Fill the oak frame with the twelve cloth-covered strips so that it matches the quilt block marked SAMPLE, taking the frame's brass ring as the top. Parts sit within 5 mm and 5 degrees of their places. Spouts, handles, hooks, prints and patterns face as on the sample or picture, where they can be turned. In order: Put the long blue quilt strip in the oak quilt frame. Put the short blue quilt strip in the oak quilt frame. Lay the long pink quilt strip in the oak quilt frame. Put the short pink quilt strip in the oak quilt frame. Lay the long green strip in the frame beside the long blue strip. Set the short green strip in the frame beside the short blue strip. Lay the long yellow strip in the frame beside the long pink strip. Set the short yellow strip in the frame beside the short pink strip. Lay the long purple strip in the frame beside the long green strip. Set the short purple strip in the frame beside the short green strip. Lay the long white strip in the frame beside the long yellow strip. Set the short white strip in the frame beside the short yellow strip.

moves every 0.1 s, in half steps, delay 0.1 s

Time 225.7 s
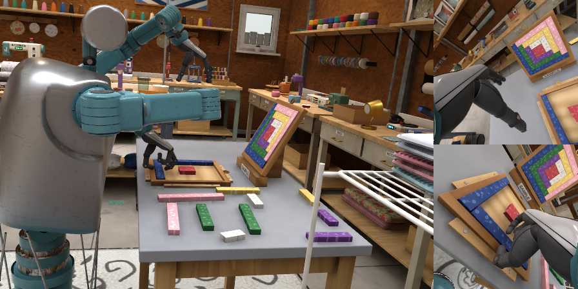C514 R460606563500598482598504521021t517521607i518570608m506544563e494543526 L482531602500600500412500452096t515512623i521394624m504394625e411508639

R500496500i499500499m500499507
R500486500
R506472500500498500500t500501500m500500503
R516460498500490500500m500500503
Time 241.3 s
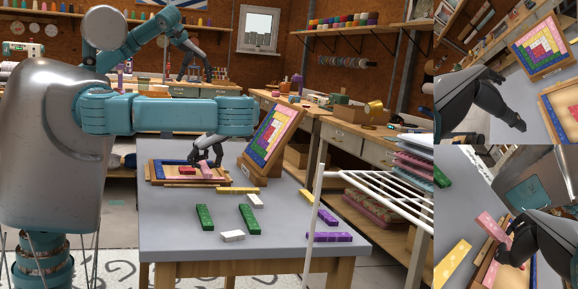C514 R498594543496599516402499482012t518528607i518565608m506545563e513541472 L482531602500600500412500452096t515512623i521394624m504394625e411508639

R526506604e486504612
R525512597501498497500e478506608
R522518588e471514600
R518524570e470518586
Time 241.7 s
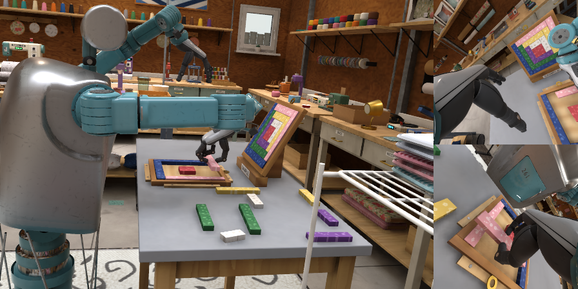C514 R503596565496599516402500480012t518528607i518565608m506545563e510542497 L482531602500600500412500452096t515512623i521394624m504394625e411508639

R514522548
R510516526
hold
hold
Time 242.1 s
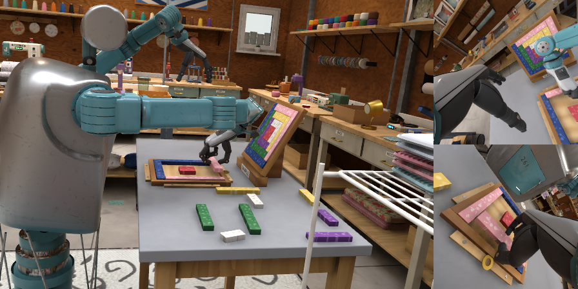C514 R505600574497599516402500480012t518528607i518565608m506545563e504545511 L482531602500600500412500452096t515512623i521394624m504394625e411508639

hold
hold
R500508500501500497500
R500514500504500494500
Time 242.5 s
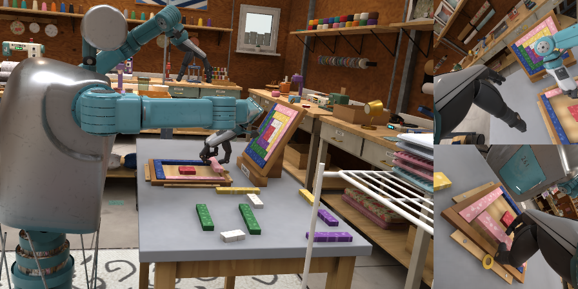C514 R505600574497599516402501480012t518528607i518565608m506545563e504545511 L482531602500600500412500452096t515512623i521394624m504394625e411508639

R500514500
R500512500
R500516500
R500516500
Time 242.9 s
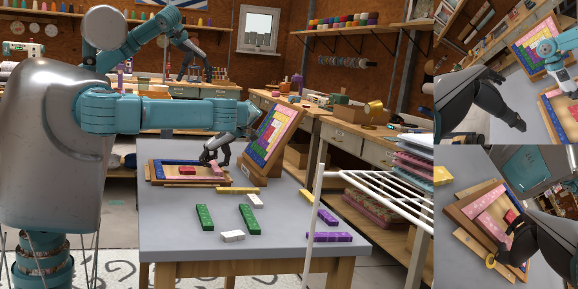C514 R505603574500598518402503480012t518528607i518565608m506545563e505546510 L482531602500600500412500452096t515512623i521394624m504394625e411508639

R502514499
R504510500
hold
hold
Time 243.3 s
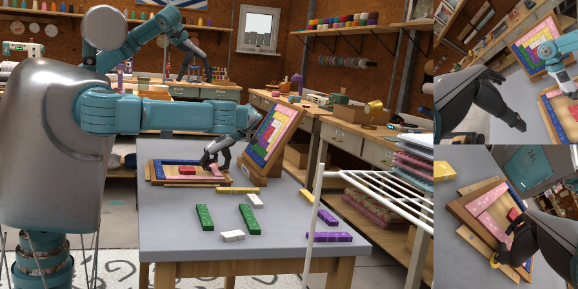C514 R506606574500598518402503480012t518528607i518565608m506545563e505548510 L482531602500600500412500452096t515512623i521394624m504394625e411508639

hold
Rt500502499i500497499
Rt500500499i500499500
Rt500499500i500501500
Rt500498500i500502500
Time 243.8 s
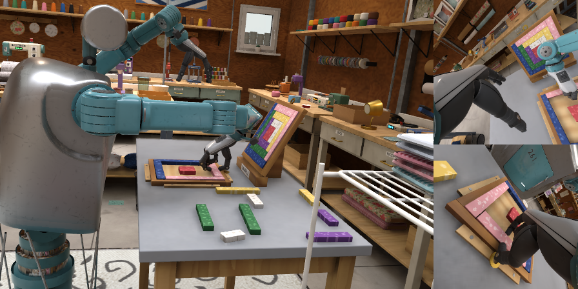C514 R506606574500598518402503480012t518528607i518565609m506545563e505548510 L482531602500600500412500452096t515512623i521394624m504394625e411508639

Rt500497501i500503500
Rt500496500i500505500m500500501
Rt499497500i499504500m500499505
Ri499503499m500499506
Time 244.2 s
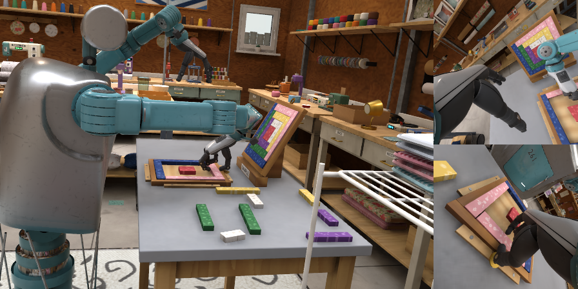C514 R506605574500598518402503480018t518524607i518569609m506545563e505548510 L482531602500600500412500452096t515512623i521394624m504394625e411508639

Rm500500506
Rm500500506
R500494500m500500505
R500484500m500500504
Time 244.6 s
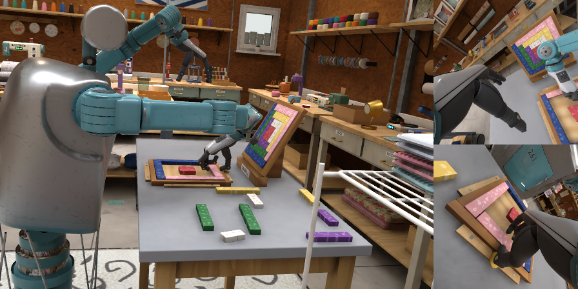C514 R506605574500598518402503480019t517523607i517571608m506544571e505548510 L482531602500600500412500452096t515512623i521394624m504394625e411508639

R503472490t500500499
R509462473498500501500
R515458448496502501500e522470449
R519462425496502500500e526468426
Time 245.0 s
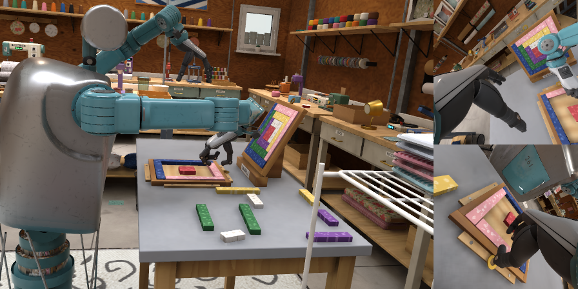C514 R507599570500599517402503480019t517523606i517571608m506544574e506545507 L482531602500600500412500452096t515512623i521394624m504394625e411508639

R524474408496502500500e526476416
R525488401494502500500e520488411
R524496399494502500500e517494413
R525498401494502500500e510494417
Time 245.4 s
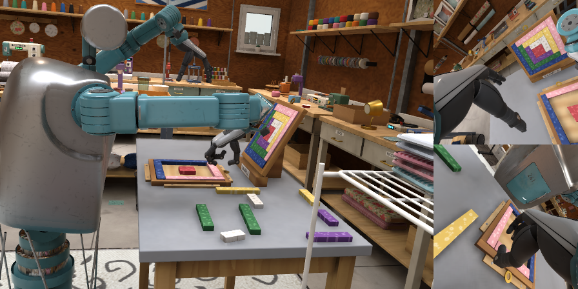C514 R512594551500599514402503482019t517523606i517571608m506544574e511540490 L482531602500600500412500452096t515512623i521394624m504394625e411508639

R525500401494504502500e504498419
R524500399494504502500e501500421
R526500399492502501500e496500425
R527500400492502501500e491498429
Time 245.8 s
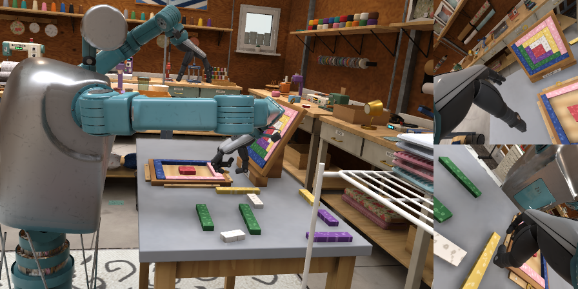C514 R517594529500600510401502484019t517523606i517571608m506544574e513540471 L482531602500600500412500452096t515512623i521394624m504394625e411508639

R525500401494502500500e488498432
R525500401494502500500e484500433
R525506401494502500500e483504438
R525516401494502500500e484508444
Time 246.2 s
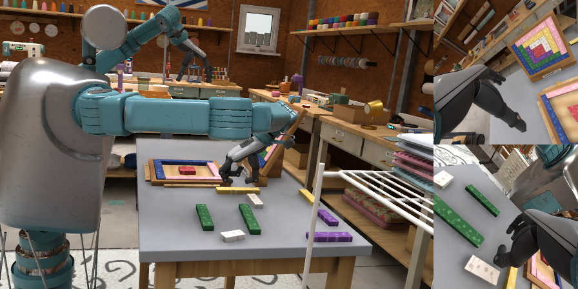C514 R523594507500600506401501486019t517523606i517571608m506544574e510539456 L482531602500600500412500452096t515512623i521394624m504394625e411508639

R525524406494502500500e481510447
R522524415494502500500e482510458
R517522432494502500500e487506471
R512520453496502500500e490506480
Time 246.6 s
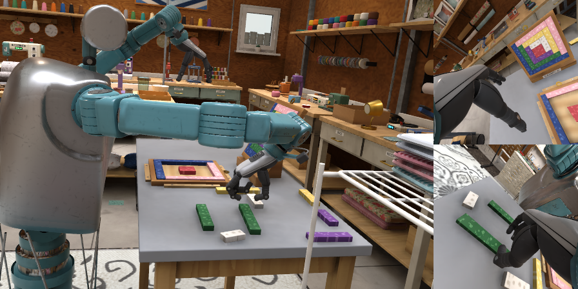C514 R528599488500600502401500487019t517523606i517571608m506544574e506541444 L482531602500600500412500452096t515512623i521394624m504394625e411508639

R507514474
R503506490
hold
hold
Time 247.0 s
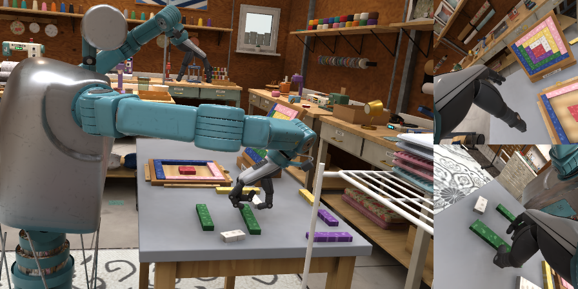C514 R529601483500600500401500488019t517523606i517571608m506544574e505542441 L482531602500600500412500452096t515512623i521394624m504394625e411508639

R500500500
R500504500
R500518500
R498530501
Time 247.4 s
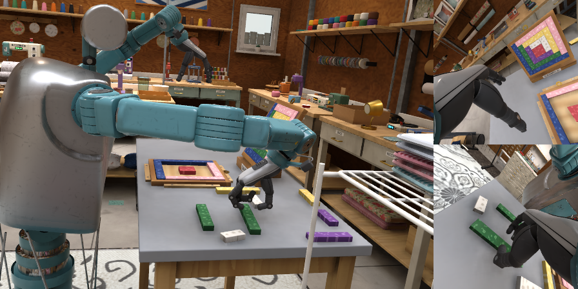C514 R529602483500600500401500488019t517523606i517571608m506544574e505543442 L482531602500600500412500452096t515512623i521394624m504394625e411508639

R498530501
R500522500
R500510500
R500504500
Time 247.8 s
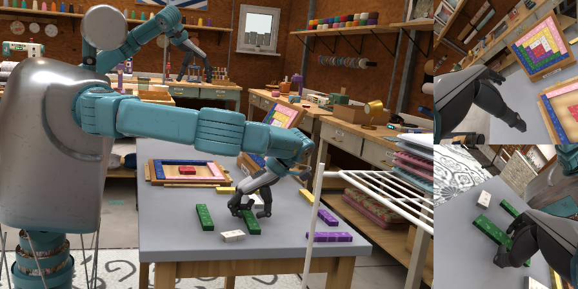C514 R529607483500600500401500488019t517523606i517571608m506544574e505545442 L482531602500600500412500452096t515512623i521394624m504394625e411508639

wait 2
Rt500502500i500497500
Rt500505500i500495500
hold
Ri501495500
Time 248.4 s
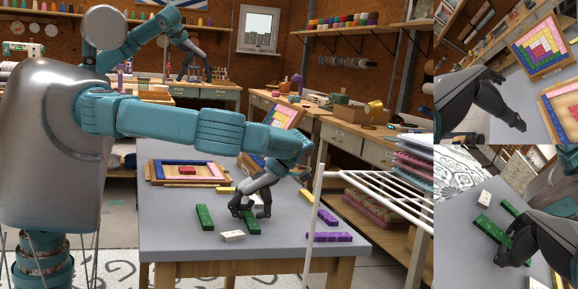C514 R529608483500600500401500488017t517525606i517568608m506544574e505545442 L482531602500600500412500452096t515512623i521394624m504394625e411508639

Ri501495500
Rt500498500i500499500
Rt500500499i500499499
Rt500503499i500497498m500500497
Ri501496498
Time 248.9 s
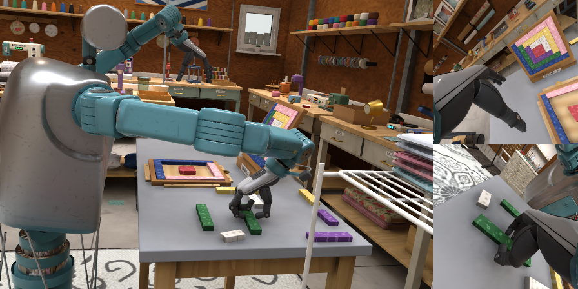C514 R529608483500600500401500488013t517526606i518565608m506544574e505545442 L482531602500600500412500452096t515512623i521394624m504394625e411508639

Rt501504499i501495498m500500497
R500498500t501505498i501494498m500500497
R500490500m500500497
R499478503m500500497
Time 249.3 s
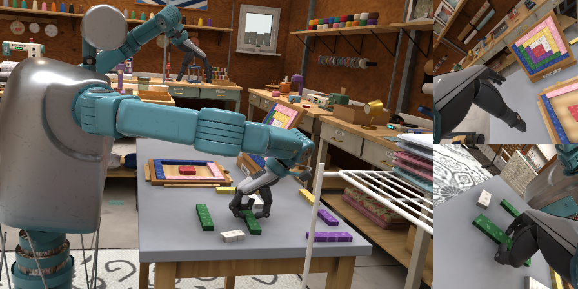C514 R529607483500600500401500488012t518528606i518565608m507544570e505545442 L482531602500600500412500452096t515512623i521394624m504394625e411508639

R495466508500504500500m500500497
R490458519500508500500
R481460541500516500500m500500497
R471466564498526501500e504484511
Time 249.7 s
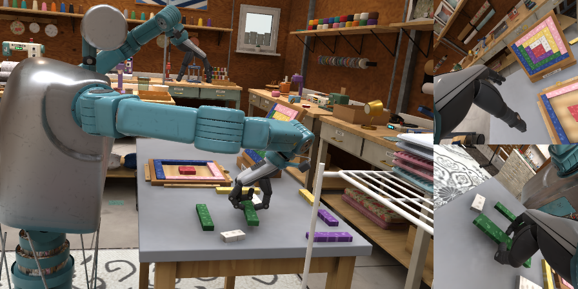C514 R528601485500600500400500491012t518528606i518565608m507544567e505543441 L482531602500600500412500452096t515512623i521394624m504394625e411508639

R460472581498534501500m500500497e509484518
R455478591500538500500e506486515
R454486596500540500500
R453494597501540502500
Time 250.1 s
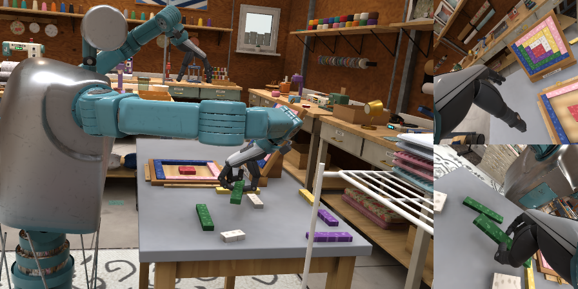C514 R520595501500600499401501514011t518528606i518565608m507544563e506540445 L482531602500600500412500452096t515512623i521394624m504394625e411508639

R451502597501540502500
R453502597500540500500e510494528
R453500597500540500500e510488533
R453500598503540501500e511492534
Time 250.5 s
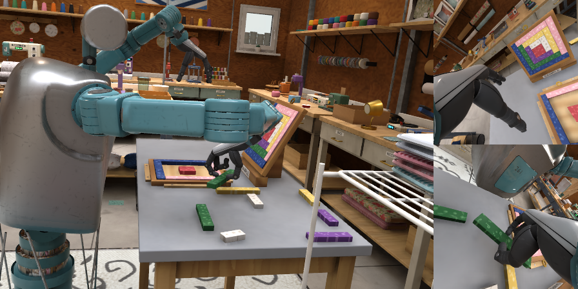C514 R510594521500600498409501542011t518528606i518565608m507544563e508539451 L482531602500600500412500452096t515512623i521394624m504394625e411508639

R453500598503540501500e511492541
R454502596501540502500e510488545
R453500597502540499500e509482552
R453500597502542499500e506478557
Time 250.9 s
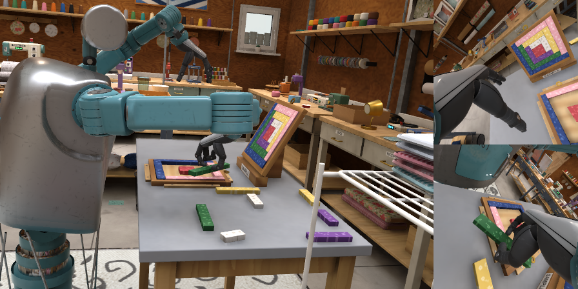C514 R500594542498600498425500566011t518528606i518565608m507544563e511537460 L482531602500600500412500452096t515512623i521394624m504394625e411508639

R453500598502542499500e503472571
R453502598502540499500e498462580
R453504598503540501500e491456584
R454508596503540501500
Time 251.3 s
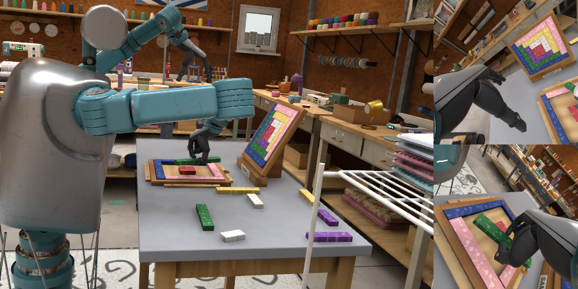C514 R490594563498600498448501586011t518528606i518565608m507544563e511530475 L482531602500600500412500452096t515512623i521394624m504394625e411508639

R458514588502536499500
R463520578502532499500
R475522558502524499500
R484520538502514499500
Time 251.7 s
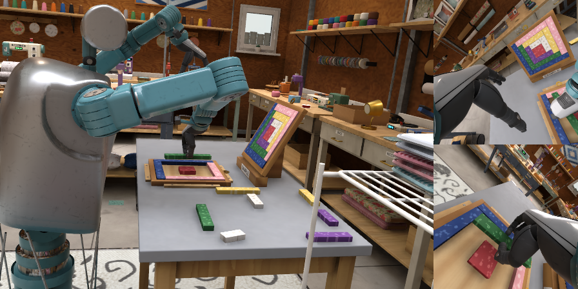C514 R481597581497600499473500596011t518528606i518565608m507544563e506521495 L482531602500600500412500452096t515512623i521394624m504394625e411508639

R494512519502508499500
hold
R500500500t499504498m500501500
hold
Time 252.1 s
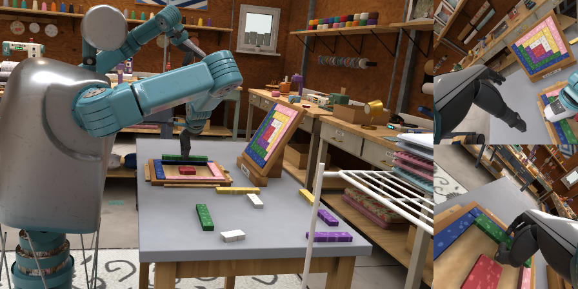C514 R478600586497600499480500598011t518528606i518565608m507544563e503519501 L482531602500600500412500452096t515512623i521394624m504394625e411508639

R500500500
R502508499499496498500
R501514497499494498500
R501514497500494500500
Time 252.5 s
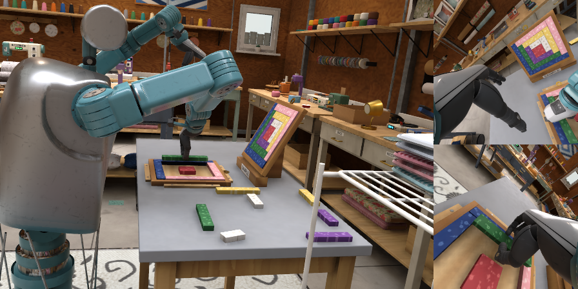C514 R479600586497600499479500598012t517528607i518565608m507545563e504519501 L482531602500600500412500452096t515512623i521394624m504394625e411508639

R502512499e508518497
R500510500e508518497
R500510500e506520500
R499510503e503514503
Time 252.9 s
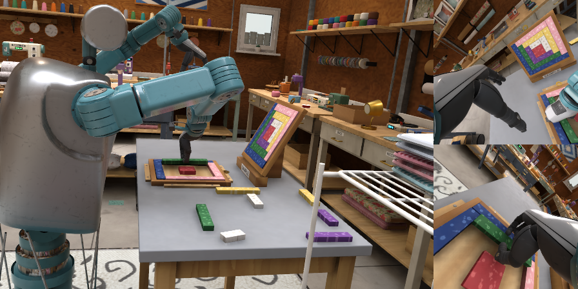C514 R479603586497600499476500597012t517528607i518565608m507545563e505523501 L482531602500600500412500452096t515512623i521394624m504394625e411508639

R500508504e500504504
R500506504e500504504
Re500504504
hold
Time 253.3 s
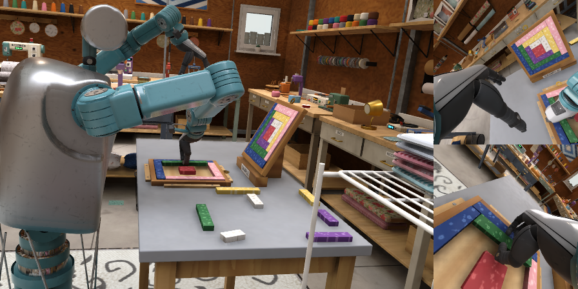C514 R479605587497600499476500597012t517528607i518565608m507545563e505525502 L482531602500600500412500452096t515512623i521394624m504394625e411508639

hold
Rt499503498i501495498
Rt500501499i501498499
Rt500499500i500501500
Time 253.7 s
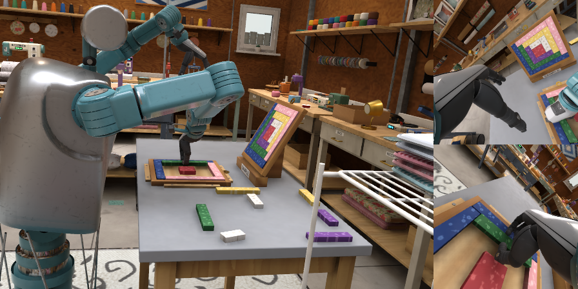C514 R479605587497600499476500597012t518528607i518565608m507545563e506525502 L482531602500600500412500452096t515512623i521394624m504394625e411508639

Rt500498500
Rt499497500i499503500
Rt499497500i499503500
Rt499496500i499505500
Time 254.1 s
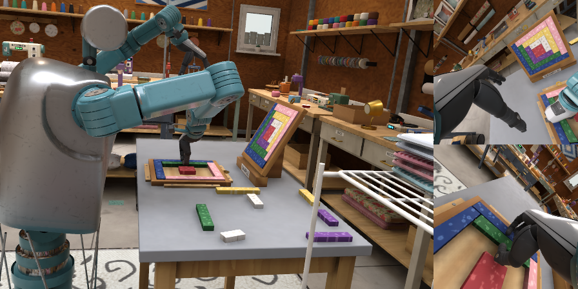C514 R479605587497600499476500597015t517526606i517567608m507545563e506525502 L482531602500600500412500452096t515512623i521394624m504394625e411508639

Ri499505500
hold
Ri500503500
R500498500
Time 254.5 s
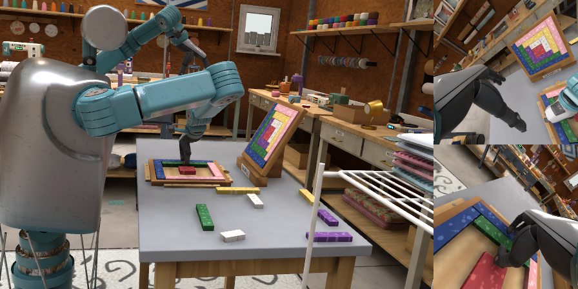C514 R478605587497600499476500597021t517522606i517571608m507545563e506525502 L482531602500600500412500452096t515512623i521394624m504394625e411508639

R500490500
R501478497i500499500m500499502
R504466482500494500500t500501500m500499506
R508458463500484500500i500498500
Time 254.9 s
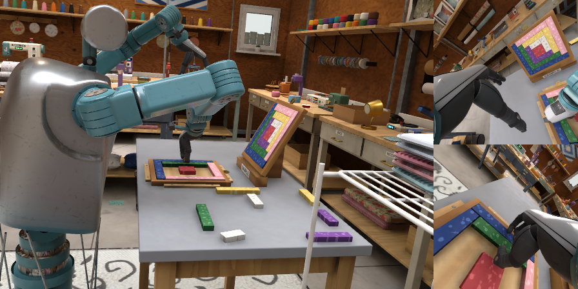C514 R479601586498600499476500597021t516522606i517572608m507544564e506524501 L482531602500600500412500452096t515512623i521394624m504394625e411508639

R513462438500474500500m500500506
R517472419500468500500m500500506
R519486408500464500500e520530409
R520496405500460500500e513534414
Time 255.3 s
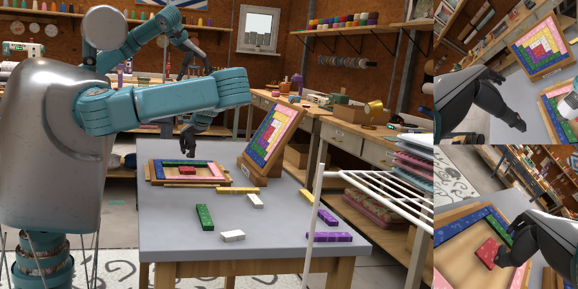C514 R482594572498600500457500590019t517523606i517571608m507544572e510527486 L482531602500600500412500452096t515512623i521394624m504394625e411508639

R520500405500460500500e507536416
R520502403497460499500e501530423
R520502403497460499500e496528427
R518500406498460501500e492522433
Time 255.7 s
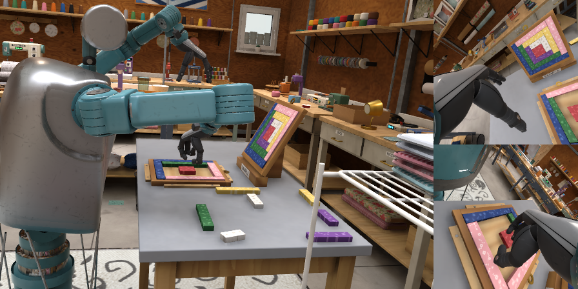C514 R486594551499600499433500574019t516523606i517571608m507544574e512534468 L482531602500600500412500452096t515512623i521394624m504394625e411508639

R520502405498460501500m500500501e489522436
R520502403500460500500e485516435
R520502403500462500500e482512439
R520500405498462501500e481506447
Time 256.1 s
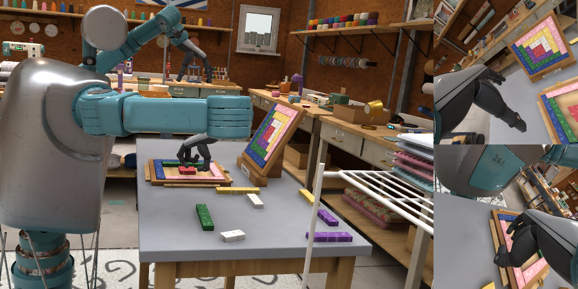C514 R490594531500600500415499552019t516524606i517571608m507544574e509538453 L482531602500600500412500452096t515512623i521394624m504394625e411508639

R520502405497460499500
R522502404497460499500
R521502402498460501500
R521504402498460501500
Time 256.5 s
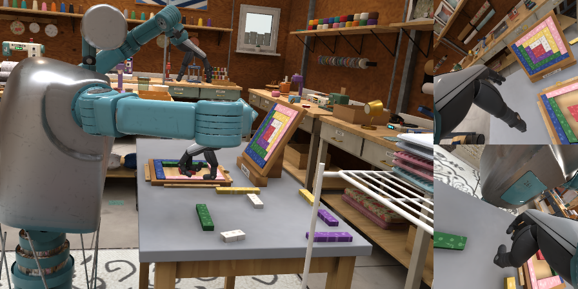C514 R494594511500600500403500525019t516523606i517571608m507544575e504540441 L482531602500600500412500452096t515512623i521394624m504394625e411508639

R520512405497462499500
R521520407497462499500
R519524412498464501500
R518526421498468501500
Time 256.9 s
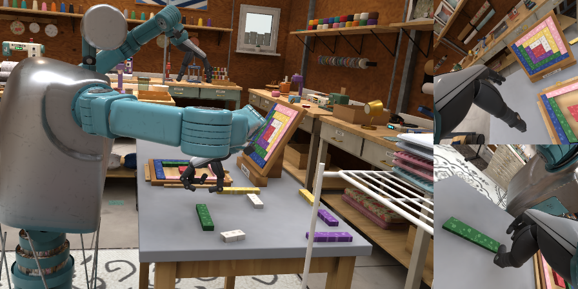C514 R498597491500600501400500497019t516523606i517571608m507544575e498543431 L482531602500600500412500452096t515512623i521394624m504394625e411508639

R513524442497476499500
R508520463497486499500
R505512483499492498500
R502504495
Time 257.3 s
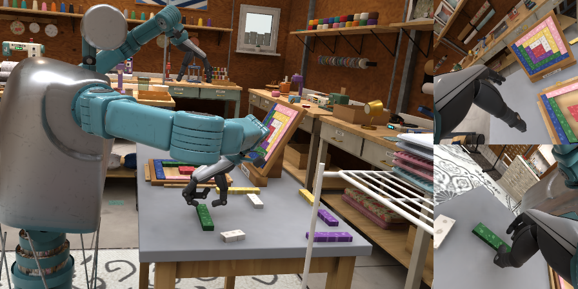C514 R501601480500600500402500482019t516523606i517571608m507544575e494545426 L482531602500600500412500452096t515512623i521394624m504394625e411508639

Re500492500
hold
hold
R500518500
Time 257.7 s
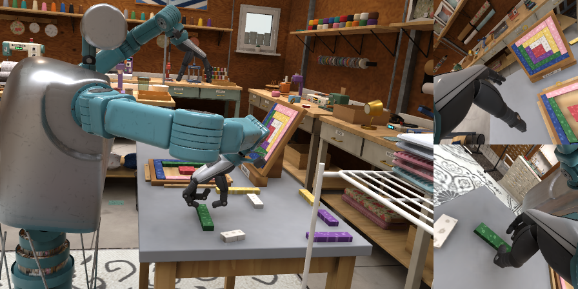C514 R501601480500600500402500481019t516523606i517571608m507544575e494544426 L482531602500600500412500452096t515512623i521394624m504394625e411508639

R501532502498502501500
R500530500
R500520500
R500512500
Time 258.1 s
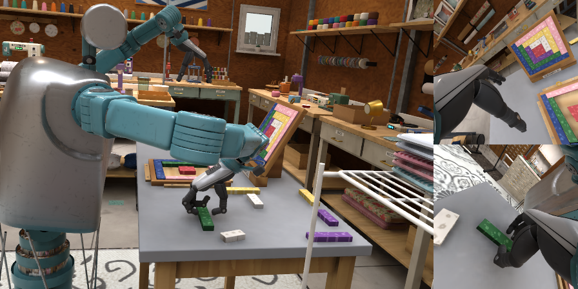C514 R501607480500600499402500482019t516523606i517571608m507544575e495545427 L482531602500600500412500452096t515512623i521394624m504394625e411508639

hold
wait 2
Rt501505500i501495500
hold
Ri501495500
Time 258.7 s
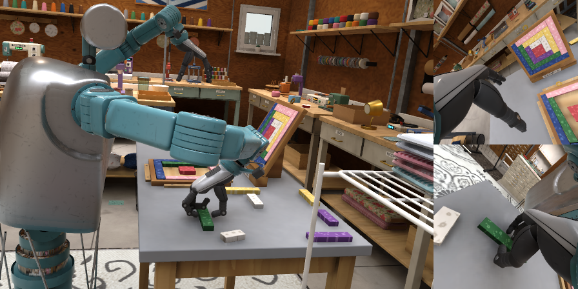C514 R501608480500600500402500482018t517524606i517570608m507544575e495546427 L482531602500600500412500452096t515512623i521394624m504394625e411508639

Ri500495500
Rt500497500i500499500
Rt500499499i500498499m500500499
R500500500t500502498i501497498m500500497
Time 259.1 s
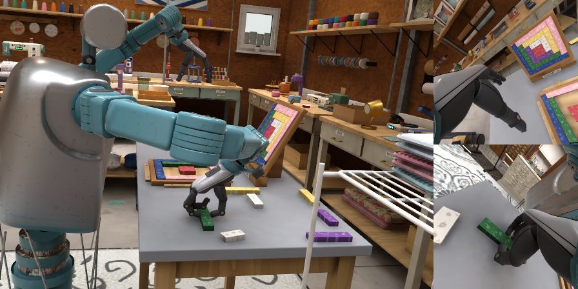C514 R501608480500600500402500482013t517526607i518565608m507544574e495546427 L482531602500600500412500452096t515512623i521394624m504394625e411508639

Rt500504498i501496498
Rt500503499i500497499m500500497
Rt500503499i500495499m500500497
R500494500t500504499m500500497
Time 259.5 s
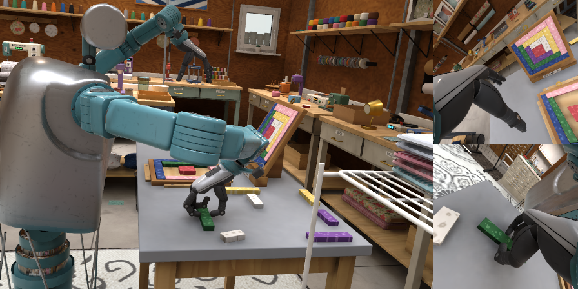C514 R501607480500600500402500482012t517528606i518565608m507544571e495546427 L482531602500600500412500452096t515512623i521394624m504394625e411508639

R500484500i501494498m500500497
R500472504
R498462511t500504498m500500497
R493460533
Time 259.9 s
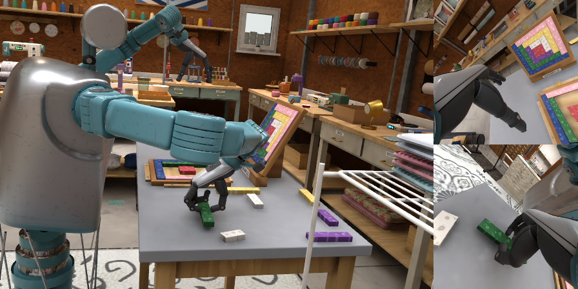C514 R501603480500600500402500482012t517528607i518564608m507544568e495545427 L482531602500600500412500452096t515512623i521394624m504394625e411508639

R489464557m500500497
R484470578e541480558
R479474593500498500500m500501497e545480571
R475482599e544484580
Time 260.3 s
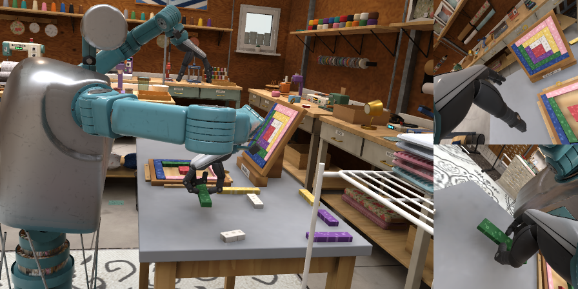C514 R498596494500600499402500482012t517528607i518564608m507544565e500542434 L482531602500600500412500452096t515512623i521394624m504394625e411508639

R472492602e540488590
R469498601500500500500e534490592
R467500600e528494594
R464502599500500500500e522498594
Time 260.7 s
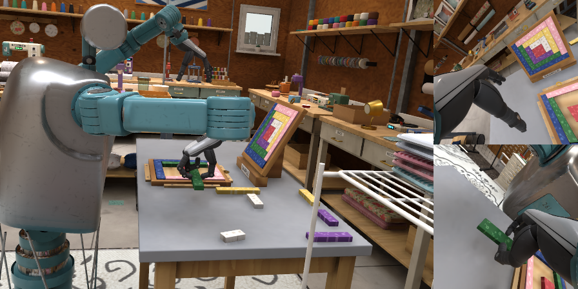C514 R492594515501600498402500481012t518528607i518564608m507545563e509539453 L482530602500600500412500452096t515512623i521394624m504394625e411508639

R461500597e515500599
R458500594500500500500e508498597
R456500593e501496596
R453502592501498502500e495500596
